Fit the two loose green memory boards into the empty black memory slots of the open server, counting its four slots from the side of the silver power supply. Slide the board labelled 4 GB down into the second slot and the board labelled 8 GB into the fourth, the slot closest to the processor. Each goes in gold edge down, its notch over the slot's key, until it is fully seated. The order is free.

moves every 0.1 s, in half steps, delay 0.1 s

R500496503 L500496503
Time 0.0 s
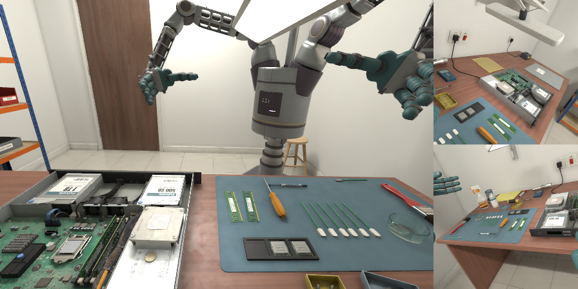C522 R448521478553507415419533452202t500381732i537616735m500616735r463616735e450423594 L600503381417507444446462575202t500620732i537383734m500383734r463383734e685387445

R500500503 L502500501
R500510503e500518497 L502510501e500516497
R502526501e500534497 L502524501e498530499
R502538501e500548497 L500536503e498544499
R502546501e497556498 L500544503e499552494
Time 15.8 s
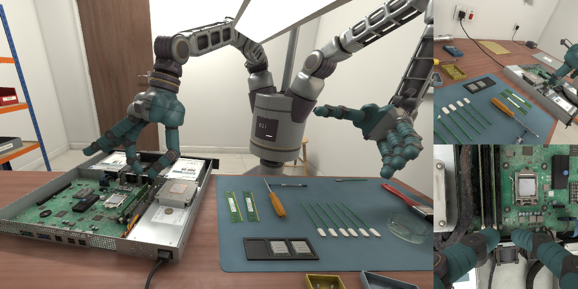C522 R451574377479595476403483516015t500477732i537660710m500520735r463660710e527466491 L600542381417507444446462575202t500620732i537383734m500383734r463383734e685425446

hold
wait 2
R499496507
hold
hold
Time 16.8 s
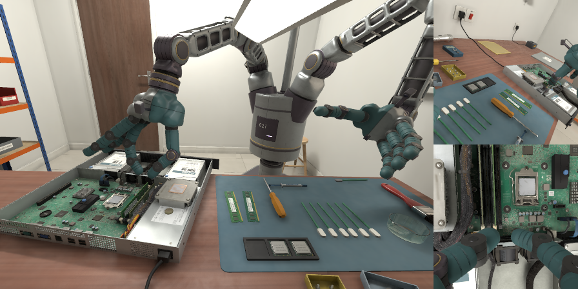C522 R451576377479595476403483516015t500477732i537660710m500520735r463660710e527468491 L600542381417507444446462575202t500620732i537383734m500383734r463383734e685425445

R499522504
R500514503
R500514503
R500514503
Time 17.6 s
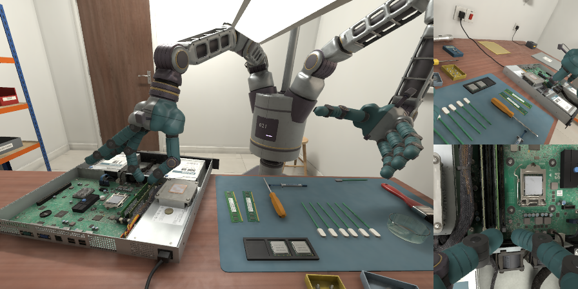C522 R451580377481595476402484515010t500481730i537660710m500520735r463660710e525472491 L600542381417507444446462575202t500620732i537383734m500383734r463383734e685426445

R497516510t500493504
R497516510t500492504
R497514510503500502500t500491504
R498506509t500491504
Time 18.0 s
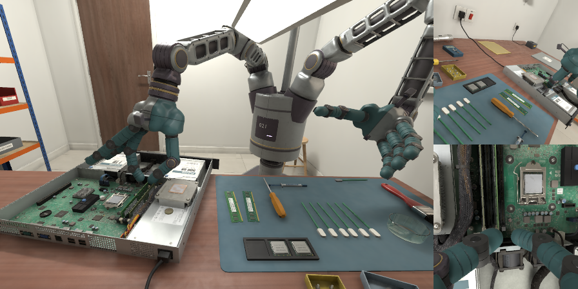C522 R451580377480596479403484516012t500480731i537660710m500520735r463660710e524475491 L600542381417507444446462575202t500620732i537383734m500383734r463383734e685426445

R498496506t500490504
R499486504
R502478504
R503468502
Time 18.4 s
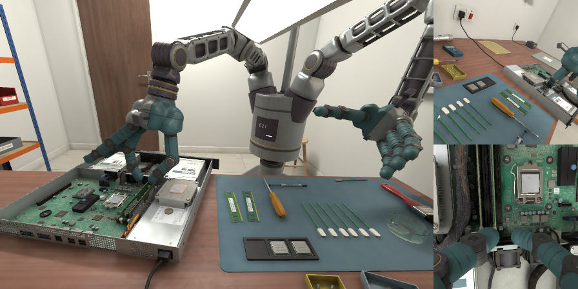C522 R450579378480596480403483516018t500474734i537660710m500520735r463660710e524475491 L600542380417507444446462575202t500620732i537383734m500383734r463383734e685426446

R502464501
R483472505494500501500t500499500
R465486508492500501500t500503498
R470494512t500505498
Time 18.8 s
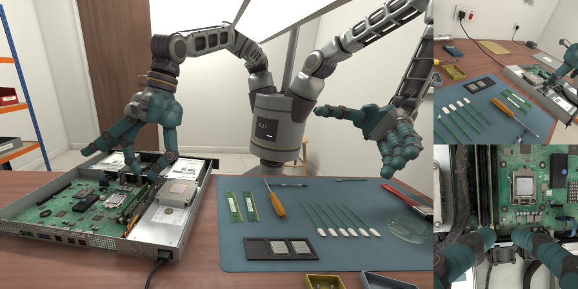C522 R447574378479595477403483516020t500472734i537660710m500520735r463660710e523471492 L600542380417507444446462575202t500620732i537383734m500383734r463383734e685426446

R488498509t500505498
hold
R502494504499500502500
hold
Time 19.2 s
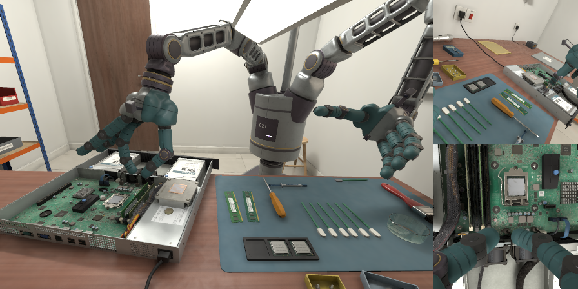C522 R446574378479595476403483516016t500476732i537660710m500520735r463660710e523470492 L600542380417507444446462575202t500620732i537383734m500383734r463383734e685426446

hold
hold
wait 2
R503496502
hold
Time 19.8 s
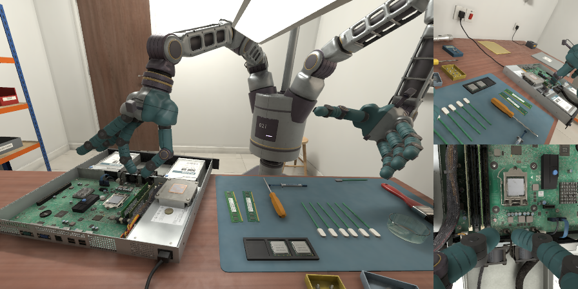C522 R446574378479595476403483516015t500476732i537660710m500520735r463660710e523469492 L600542380417507444446462575202t500620732i537383734m500383734r463383734e685426445

hold
hold
R498508506498500499500
R497518508496498499500
R495526509
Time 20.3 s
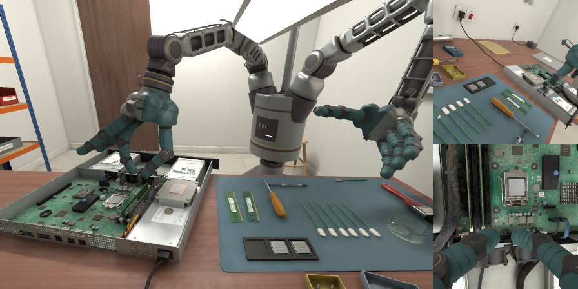C522 R446574378479595476403483516015t500476732i537660710m500520735r463660710e523470492 L600542381417507444446462575202t500620732i537383734m500383734r463383734e685425446

R498520506
R500516503
R500514503
R501514506
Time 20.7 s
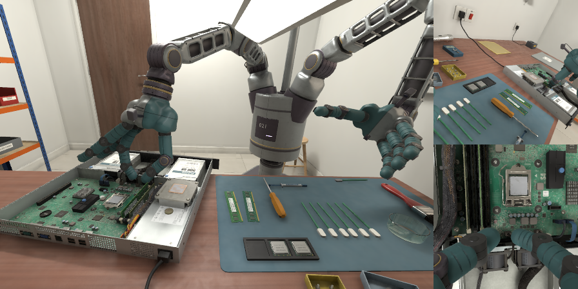C522 R446580378480594474403484515014t500478732i537660710m500520734r463660710e522470492 L600542381417507444446462575202t500620732i537383734m500383734r463383734e685426445

R499520504
R498520506503502500500
R498520509504502501500
R497520510506502502500t500496502
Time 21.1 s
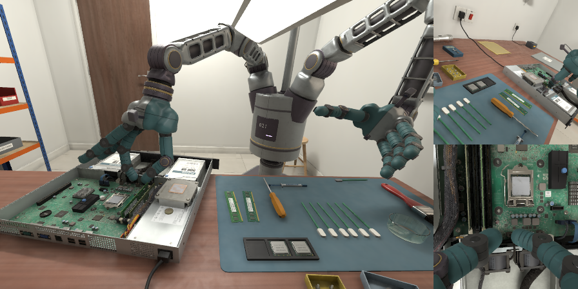C522 R446580378481595475402484516012t500480730i537660710m500520734r463660710e522472492 L600542381417507444446462575202t500620732i537383734m500383734r463383734e685426445

R497520513506500502500t500495502
R497520513504500501500t500494503
R496516512
R497506510t500493503
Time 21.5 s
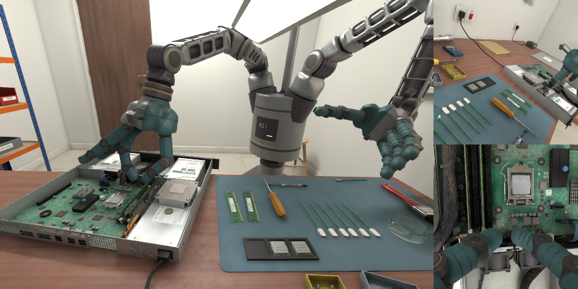C522 R446580378480595477403484516012t500480730i537660710m500520734r463660710e521475492 L600542380417507444446462575202t500620732i537383734m500383734r463383734e685426445

R498496509t500493504
R499486507t500493503
R501478506
R501470506
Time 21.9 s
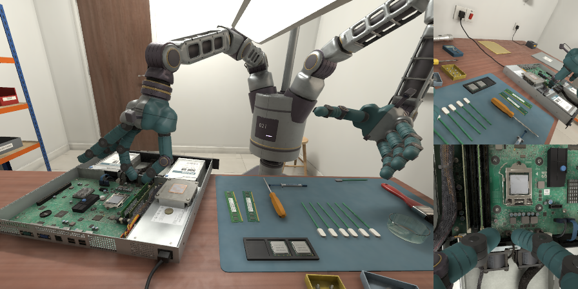C522 R445579378480595477403484516017t500475733i537660710m500520734r463660710e521474492 L600542380417507444446462575202t500620732i537383734m500383734r463383734e685426445

R500464503
R500474503t500501499
Rt500503498
Rt500504498
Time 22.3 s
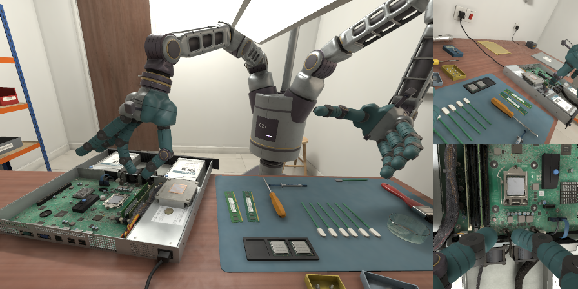C522 R446574378480595477403483515018t500474733i537660710m500520734r463660710e521472492 L600542381417507444446462575202t500620732i537383734m500383734r463383734e685425446

hold
R501494506
hold
Li500497499r500497499
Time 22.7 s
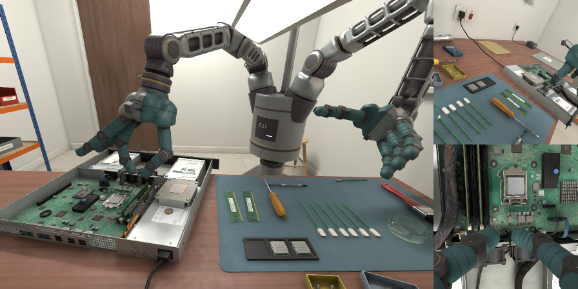C522 R445574378480595477403483515016t500476732i537660710m500520734r463660710e521472492 L600542380417507444446462575202t500620732i537383734m500383734r463383734e685426446

Li500485494r500485494
Li500477489r500477489
Li500470484r500470484
Li500471482r500471482
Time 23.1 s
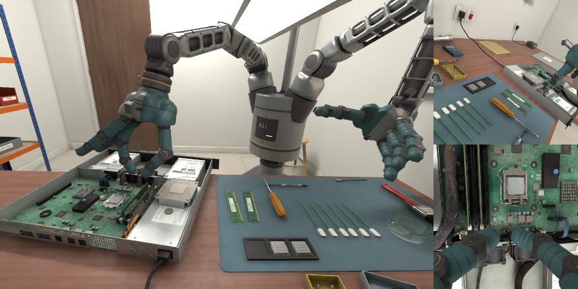C522 R445574378480595477403483515015t500477732i537660710m500520734r463660710e521472492 L600542380417507444446462575202t500620732i537366727m500383734r463366727e685426445

Li500476483r500476483
Li500485488r500485488
hold
hold
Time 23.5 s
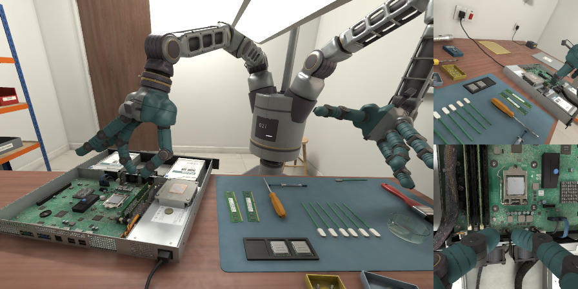C522 R445574378480595477403483515015t500477732i537660710m500520734r463660710e521472492 L600542380417507444446462575202t500620732i537337708m500383734r463337708e685425446

R501480508494500498500e508482499 L483500502499504492500t500494500m500506500
R500462516489500494500e513442506 L464506500500510484500t500489500m500511500
R500442526483500492500 L446510498500516474500t500489500m500512500
R500436533482502491500 L438512497501518470500t500490500m500511500
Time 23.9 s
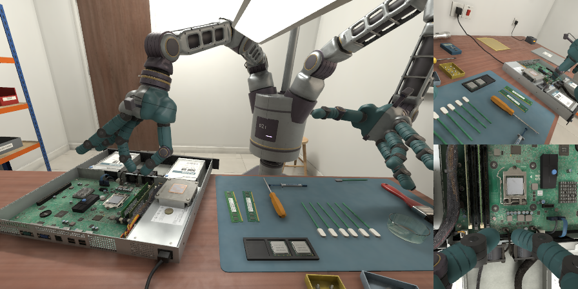C522 R445572379482595474402485516015t500477732i537660710m500520734r463660710e523465493 L596543380416511447447465577196t500614732i537336707m500390735r463336707e683424446

R500440546483502489500 L432514500502518466500t500493500m500511500
R499446553483502489500 L430514498502518466500t500494500m500511500
R498448557486502489500 L428514497500518464500t500494499m500511499
R501450557486502489500 L431514497501518463500t500493499m500511500
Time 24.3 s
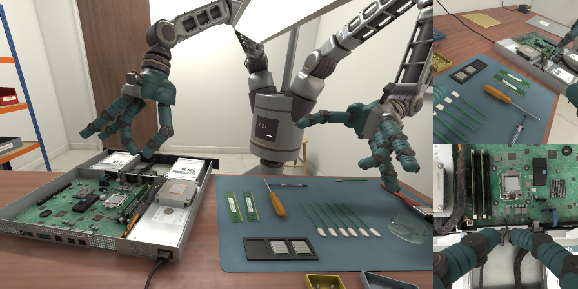C522 R446559388488591460402495518015t500477732i537660710m500520734r463660710e522435505 L581548380414531460453477585168t500603733i537336707m500406735r463336707e671414448

R501452557487502490500 L430514498501518463500t500492499m500512500
R499454560489502489500 L430512498500518464500t500492500m500513500
R499454560489502489500 L428516497500518464500t500491500m500512500
R497456559489502489500 L428516494500518464500t500491500m500505500
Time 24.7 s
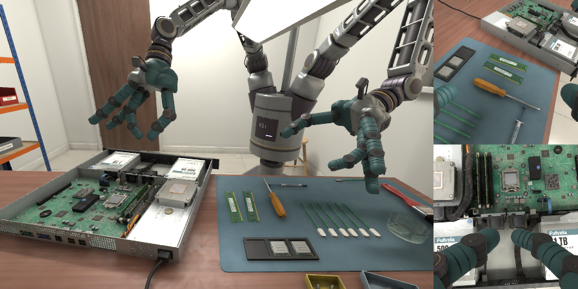C522 R446549399492586450402503520015t500477732i537660710m500520734r463660710e516419519 L566553379419552473461487591145t500594732i537336707m500421734r463336707e660409450

R497458559489502489500 L425516495500518464500t500491500m500505500
R497458559487500487500 L425518495499518466500t500491500m500504500
R496458560487500487500 L422520492499518466500t500490500e416504487
R497458559489500489500 L421522491499518466500t500490500e407510485
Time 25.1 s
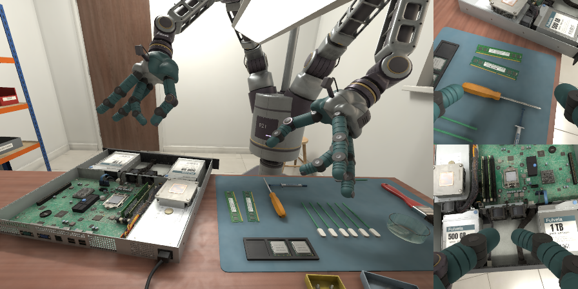C522 R446541410497581442403511521015t500477732i537660710m500520734r463660710e508408536 L551559378430570484473494596128t500584732i537336707m500427734r463336707e646408448

R498458557489500489500e472474562 L416524484496516466500t500497500i500502502m500509500r500502502e393518484
R499460556489500489500 L414530480496516466500t500502500i500500499m500501500r500500499e378526483
R498460557487502487500 L413540472497514472500t500498500i500500499m500499500r500500499e378544477
R498460557487502487500 L414546463498510480500t500496500i500499499r500499499e379558476
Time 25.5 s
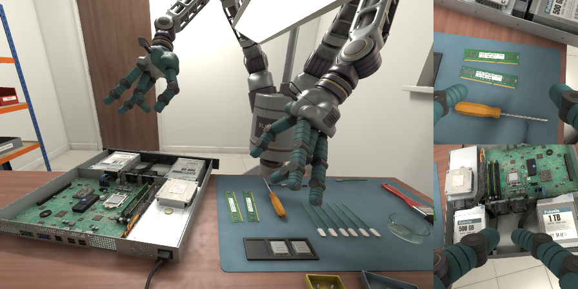C522 R446533422500576435404518521015t500477732i537660710m500520734r463660710e503401551 L534566374446584493485499599119t500579732i537337708m500432734r463337708e623413444

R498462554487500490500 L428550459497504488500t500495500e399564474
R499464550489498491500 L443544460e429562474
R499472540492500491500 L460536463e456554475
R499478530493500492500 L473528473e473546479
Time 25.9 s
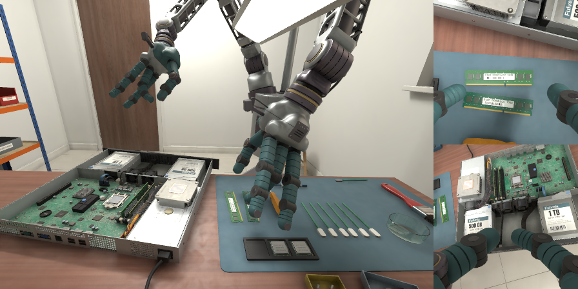C522 R446525432503570428405525520015t500477732i537660710m500520734r463660710e499397565 L520576365453588495489500599118t500575732i537336706m500429734r463336706e606426439

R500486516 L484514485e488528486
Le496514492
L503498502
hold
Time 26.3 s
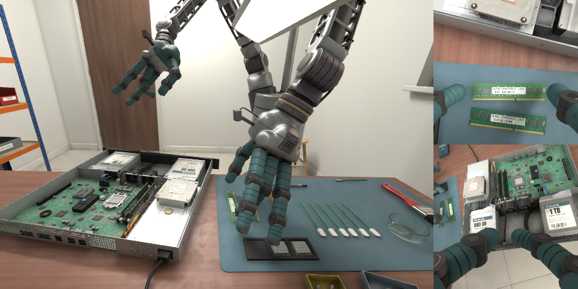C522 R446523435505568427406528519015t500477732i537660710m500520734r463660710e499397567 L517579361453588493488501599118t500575732i537336707m500429734r463336707e605428438

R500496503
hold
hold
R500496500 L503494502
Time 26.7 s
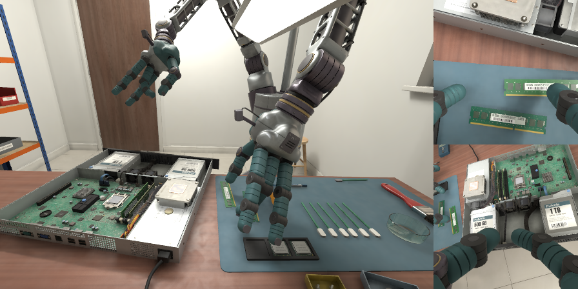C522 R445523435505568427406528519015t500477732i537660710m500520734r463660710e499397567 L517579362452588493488501599118t500575732i537336707m500429734r463336707e605428438

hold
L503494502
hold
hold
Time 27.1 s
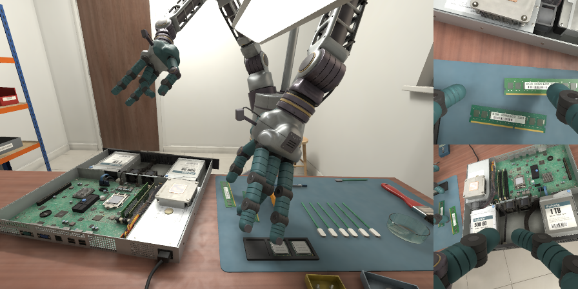C522 R445523434505568427406528519015t500477732i537660710m500520734r463660710e499397567 L518578362452588493488501599118t500575732i537336707m500429734r463336707e606428438

L495500522
L491504544
L487506556
L489506553
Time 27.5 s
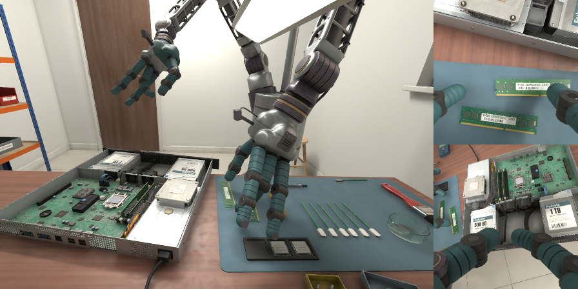C522 R445523434506568427406528519015t500477732i537660710m500520734r463660710e499397567 L516580368452587493488502599118t500575732i537336707m500429734r463336707e606425440

L491514544
L494522536
L495516522
L500504510
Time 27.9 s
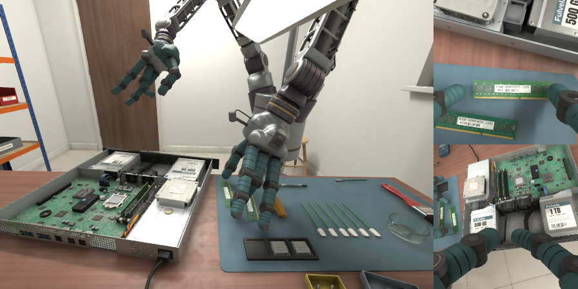C522 R445523434505568427406528519015t500477732i537660710m500520734r463660710e499397567 L514584375452588492488502599118t500575732i537336707m500429734r463336707e606425440

R502496501
hold
hold
hold
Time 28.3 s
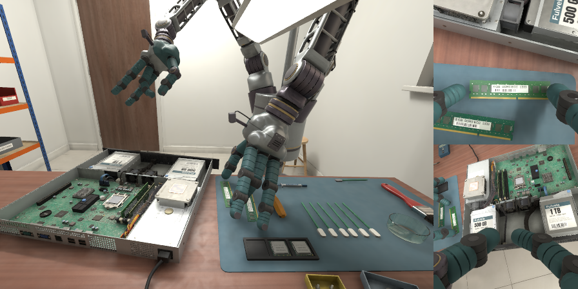C522 R445523434505568427406528519015t500477732i537660710m500520734r463660710e499397567 L514584376452588493488501599118t500575732i537336707m500429734r463336707e606425440

L499498502
hold
L499496502
hold
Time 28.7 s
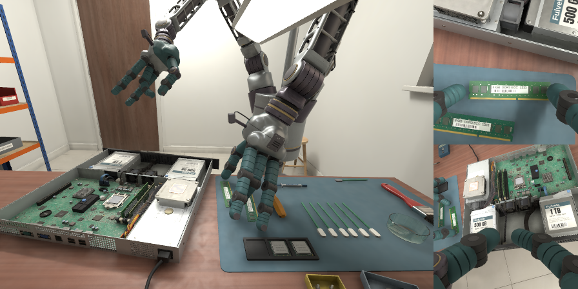C522 R445523434505568427406528519015t500477732i537660710m500520734r463660710e499397567 L514584376452588493488501599118t500575732i537336707m500429734r463336707e606425440

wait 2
L500498503
L500504503
L502508501
L502508501
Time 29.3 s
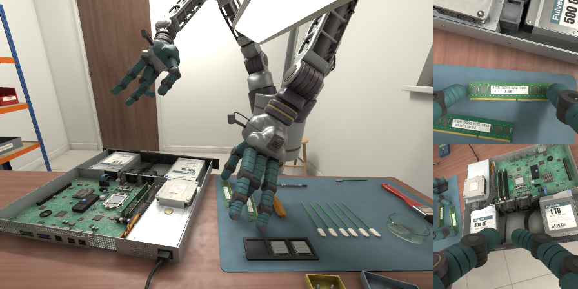C522 R445523434505568427406528519015t500477732i537660710m500520734r463660710e499397567 L514585376452588493488501599118t500575732i537336707m500429734r463336707e605426439

L502506501
L500506503
L500496503
hold
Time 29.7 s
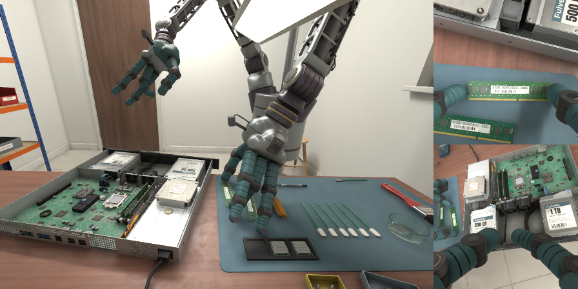C522 R445523434505568427406528519015t500477732i537660710m500520734r463660710e499397567 L514586376452588494488500599117t500574732i537336707m500429734r463336707e605427439

hold
hold
L502496501
hold
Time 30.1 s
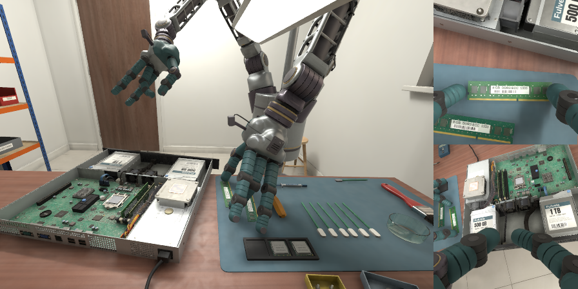C522 R445523434505568427406528519015t500477732i537660710m500520734r463660710e499397567 L514586376452588493488501599117t500575732i537336707m500429734r463336707e605427439

Lt500495500m500505500
Lt500490500m500511500
Lt500489500m500512500
Lt500489500m500505500
Lt500495500m500505500
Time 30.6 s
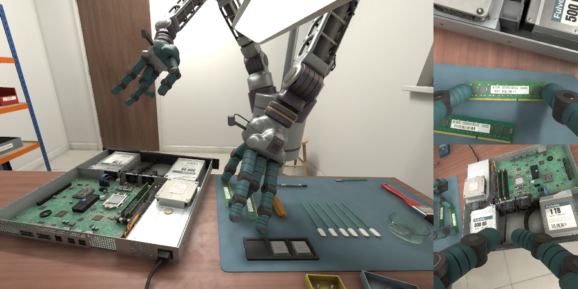C522 R445523434505568427406528519015t500477732i537660710m500520734r463660710e499397567 L514586376452588493488501599098t500566732i537336707m500439734r463336707e606427439

Lt500495500m500503500
Lt500499500i500502502m500504500r500502502
Lt500498500i500508507m500505500r500508507
L499498502i500510508r500510508
Li500508507r500508507
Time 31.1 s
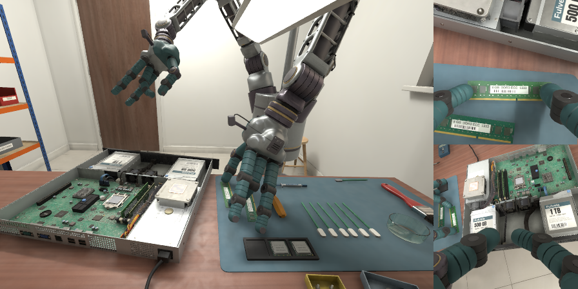C522 R445523434505568427406528519015t500477732i537660710m500520734r463660710e499397567 L514586375452588493488501599097t500565732i537342712m500440735r463342712e605427439

Li500508506r500508506
hold
Li500502502r500502502
Li500503502r500503502
hold
Li500501501r500501501
